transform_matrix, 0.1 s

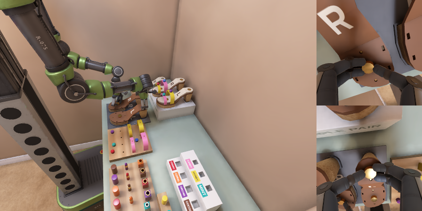R 481 -102 893, -1 -1 -100, -22 -98 2, 14, tips 0 -16 127, 12 15 130, -12 15 130. L 349 56 837, 1 0 -100, -66 -75 0, 14, tips 0 16 127, 12 -15 129, -12 -16 129. Base. Camera 188 -795 1539, 39 66 -64, 88 -47 5
right matrix: 0.975 -0.221 -0.007 0.481 -0.221 -0.975 -0.015 -0.102 -0.003 0.016 -1.000 0.893; gripper: 0.014; thumb: 0.000 -0.016 0.127; index: 0.012 0.015 0.130; middle: -0.012 0.015 0.130
left matrix: 0.754 -0.657 0.011 0.349 -0.657 -0.754 -0.004 0.056 0.011 -0.004 -1.000 0.837; gripper: 0.014; thumb: 0.000 0.016 0.127; index: 0.012 -0.015 0.129; middle: -0.012 -0.016 0.129
base: 0.000 0.000 0.000

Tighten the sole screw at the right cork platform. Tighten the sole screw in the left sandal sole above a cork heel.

right matrix: 0.692 -0.722 -0.003 0.483 -0.722 -0.692 -0.006 -0.102 0.003 0.006 -1.000 0.893; gripper: 0.000; thumb: 0.000 -0.004 0.121; index: 0.012 0.005 0.125; middle: -0.012 0.006 0.125
left matrix: 0.267 -0.964 -0.001 0.348 -0.964 -0.267 -0.004 0.056 0.004 0.002 -1.000 0.836; gripper: 0.000; thumb: 0.000 0.003 0.120; index: 0.012 -0.005 0.125; middle: -0.012 -0.006 0.125
